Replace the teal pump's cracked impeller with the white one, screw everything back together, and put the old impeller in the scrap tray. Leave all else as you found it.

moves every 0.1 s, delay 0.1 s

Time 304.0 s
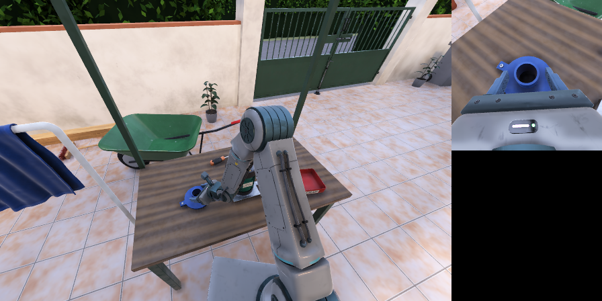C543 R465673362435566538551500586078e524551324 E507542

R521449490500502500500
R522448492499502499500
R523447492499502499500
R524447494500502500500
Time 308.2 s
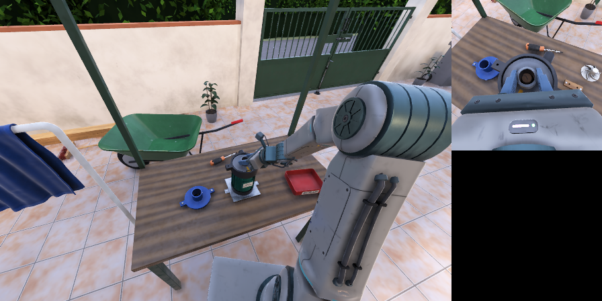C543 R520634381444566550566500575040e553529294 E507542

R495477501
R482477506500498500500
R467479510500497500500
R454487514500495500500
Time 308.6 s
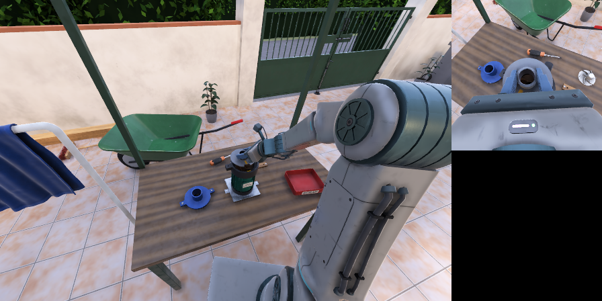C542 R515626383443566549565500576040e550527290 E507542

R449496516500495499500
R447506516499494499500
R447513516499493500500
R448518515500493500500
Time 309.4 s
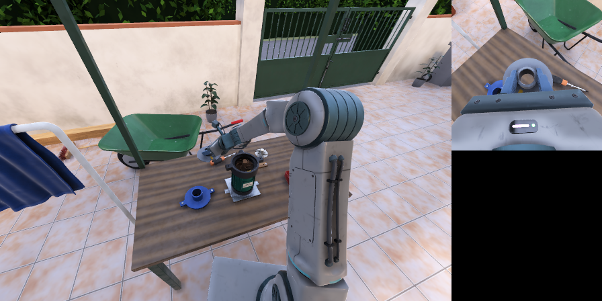C543 R474636395436568536549500587040e541537311 E507542

R457533513501492500500
R459536512500492501500
R461538512500493501500
R463540511501493501500
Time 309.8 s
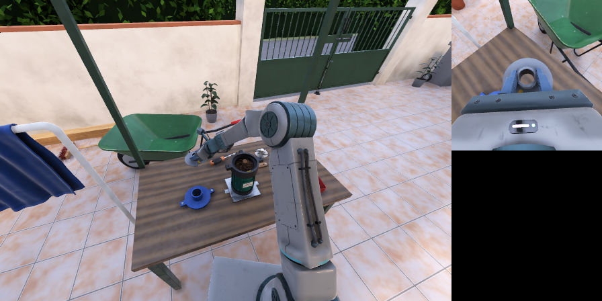C543 R456650400432567528539500592040e534550326 E507542

R465541511501494501500
R467542510501494501500
R470542509501495500500
R477538508500496500500
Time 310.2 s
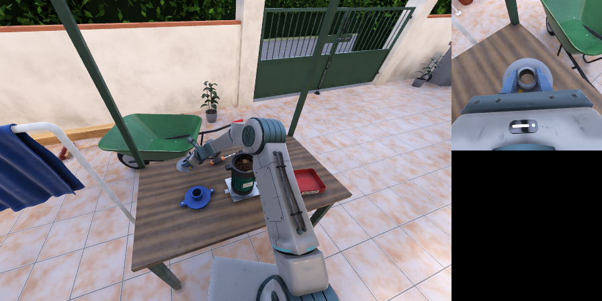C543 R442667404429566523530500595040e526567338 E507542

R484533506500497501500
R491527503500498501500
R496521502
R499516501
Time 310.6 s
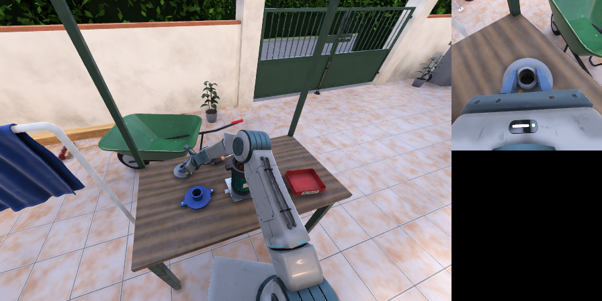C543 R435681406428566520526500597040e520583344 E507542

R500513500
R501508500
hold
hold
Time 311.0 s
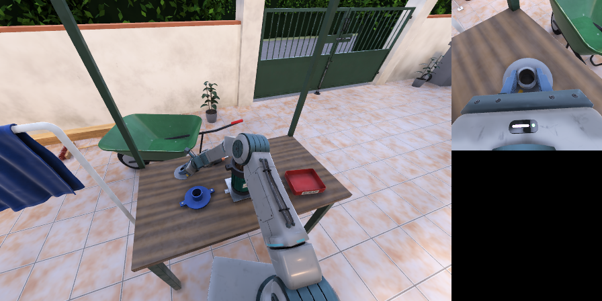C542 R435684407427566520526500596040e520586346 E507542

hold
R500502500500500500526
hold
hold
R501499500
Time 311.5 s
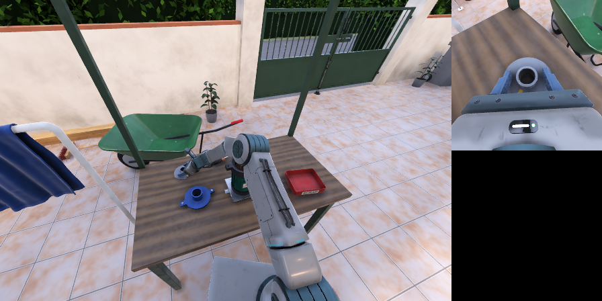C543 R435685406427566520526500597066e520586346 E507542

hold
hold
hold
R504490499
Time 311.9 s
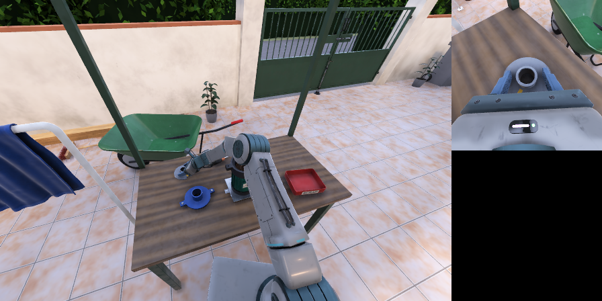C543 R435685407427566520526500596066e521586346 E507542

R508480497
R514468496
R518461494500500499500
R525456493500502499500
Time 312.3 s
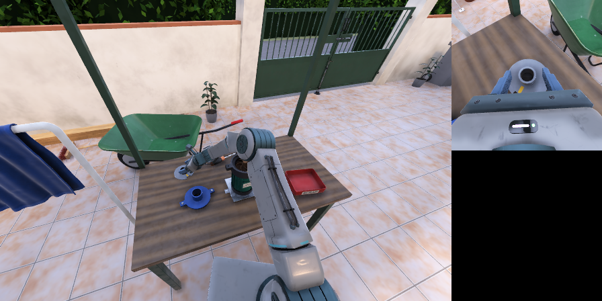C543 R441673405428566520526500596066e524575342 E507542

R530454491499504499500
R535457489499506498500
R538460488499506498500
R541463486499507498500
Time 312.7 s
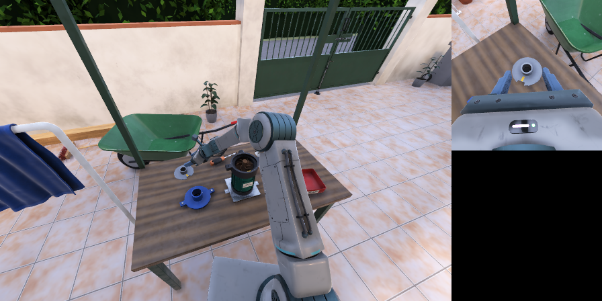C543 R452657401430568524532500595066e530561335 E507542

R544465486498508498500
R545468485499508498500
R546470484499508498500
R548472483499508499500
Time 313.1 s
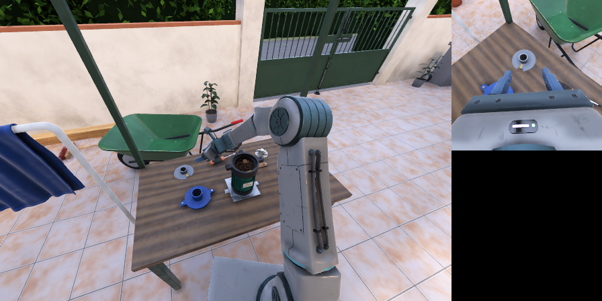C543 R470643396435570531543500590066e538545321 E507542

R548473483499509499500
R549476483499509499500
R550478483499508499500
R551480483500507499500
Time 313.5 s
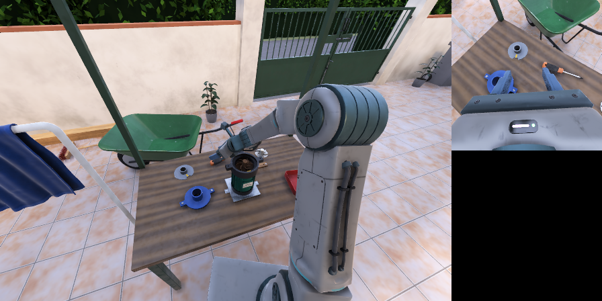C543 R490633389441571538554500584066e544533305 E507542

R552482483500507499500
R552485482500507499500
R551490483500506499500
R543500487500505500500
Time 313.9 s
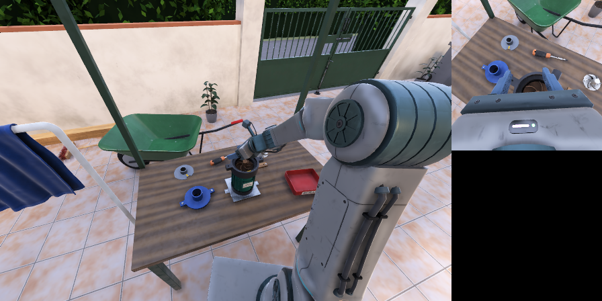C542 R511626381446571544562499578066e547527290 E507542

R533511492499503500500
R516517498499502500500
R503519503
R494519505
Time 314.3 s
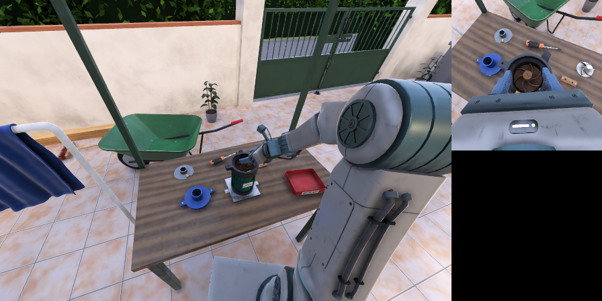C543 R522630379447571546566500575066e549526288 E507542

R494519506
R495517505
R496514503
R497508502
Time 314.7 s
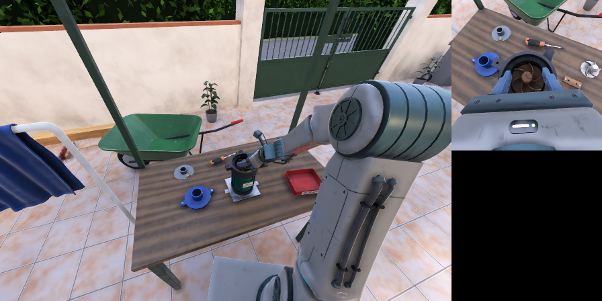C543 R520637381447572546566500575066e551529294 E507542

hold
R500500500
hold
R500500500500500500460
R500501499500500500460
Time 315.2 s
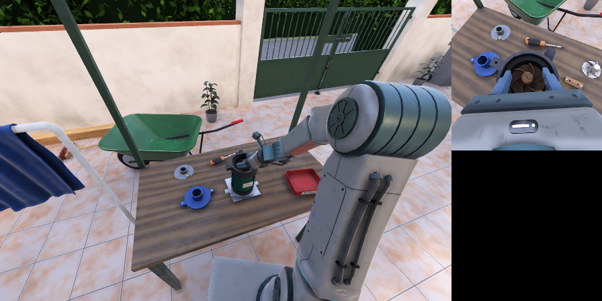C543 R520638381447572546566500575066e552530296 E507542

R501502499500500500460
R501502499500500500467
hold
hold
